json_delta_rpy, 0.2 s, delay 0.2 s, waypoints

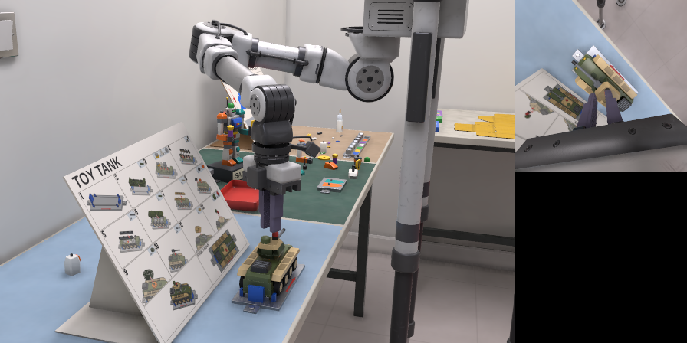R 337 391 115, 0 1 -100, -86 51 1, 16. Base. Camera 6 1373 520, 33 -90 -28, -94 -34 1

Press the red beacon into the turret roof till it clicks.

{"arm": {"position": {"x": -1.4, "y": -2.6, "z": 35.0}, "rotation": {"roll": -0.2, "pitch": -0.4, "yaw": -0.6}, "grip": 0.51}, "base": {"forward": -0.1, "left": -0.6, "turn_left": 0.0}}
